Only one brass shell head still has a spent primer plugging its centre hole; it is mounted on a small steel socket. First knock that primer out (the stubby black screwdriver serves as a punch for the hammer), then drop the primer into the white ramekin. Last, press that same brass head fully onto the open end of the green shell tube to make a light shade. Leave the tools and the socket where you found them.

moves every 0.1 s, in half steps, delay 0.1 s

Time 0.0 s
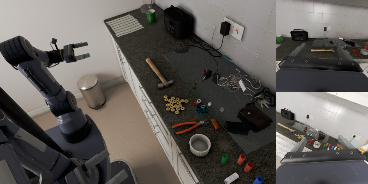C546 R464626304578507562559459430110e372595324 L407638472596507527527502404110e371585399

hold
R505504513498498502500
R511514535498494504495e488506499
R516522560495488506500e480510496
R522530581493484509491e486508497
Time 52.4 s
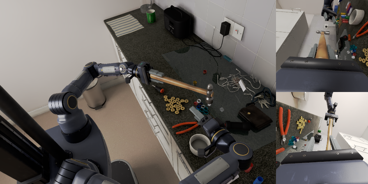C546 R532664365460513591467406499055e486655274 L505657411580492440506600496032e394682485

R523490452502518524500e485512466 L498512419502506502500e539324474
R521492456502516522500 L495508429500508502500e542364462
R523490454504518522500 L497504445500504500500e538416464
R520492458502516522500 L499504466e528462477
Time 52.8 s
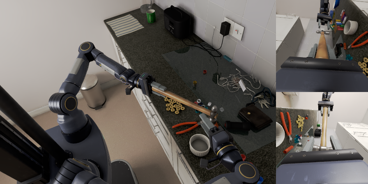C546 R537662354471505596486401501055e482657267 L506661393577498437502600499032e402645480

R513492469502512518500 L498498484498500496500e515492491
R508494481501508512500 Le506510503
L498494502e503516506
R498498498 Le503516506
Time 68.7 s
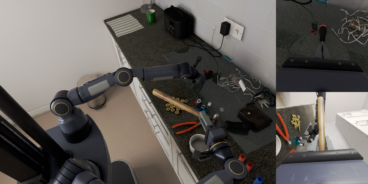C546 R538663362481500598500400500024e481657265 L566710460557572541558500419004e454658428

hold
hold
L494498501
hold
hold
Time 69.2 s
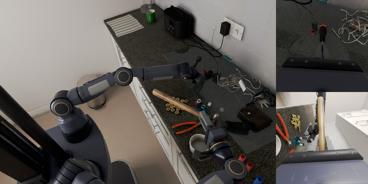C546 R538663362481500598500400500024e481657265 L566710461557572541558500419004e454658429

L494498499500500500517
hold
hold
hold
hold
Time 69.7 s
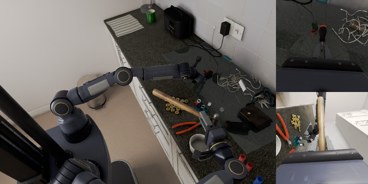C546 R538663362481500598500400500024e481657265 L565710461556572541558500419019e454658429

hold
L494488499
L492472497
L486456495500500500506
L483450490500502500500
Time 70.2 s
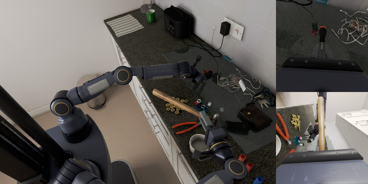C546 R538663362481500598500400500024e481657265 L565707460556572541558500419021e454656429

L477456486498510502509
L468472481498518502500
L458484478498526502513
L451490471498530504500e453438544
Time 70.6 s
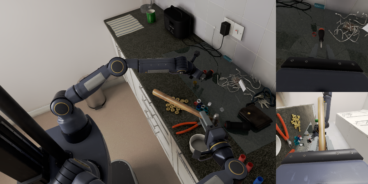C546 R538663362481500598500400500024e481657265 L561699457559572537553500415030e449643434

L451492471498530504503
L456494474498526502500
L464496478498522502500
L473496485498516502500
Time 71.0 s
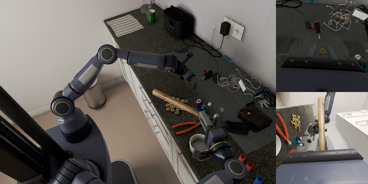C546 R538663362481500598500400500024e481657265 L551697451564574523533500406037e439631443

L483496490500510502500
hold
hold
hold
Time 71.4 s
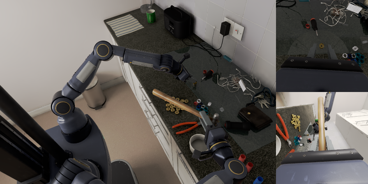C546 R538663363481500598500400500024e481657265 L548697449564574518526501403037e435629446

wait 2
L498500502
hold
L498500502
hold
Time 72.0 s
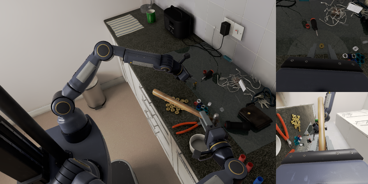C546 R538663362481500598500400500024e481657265 L548697449564575517526500403037e436629446

L498498500
L500500500
L506510503
L512520505498502498497
L513524507
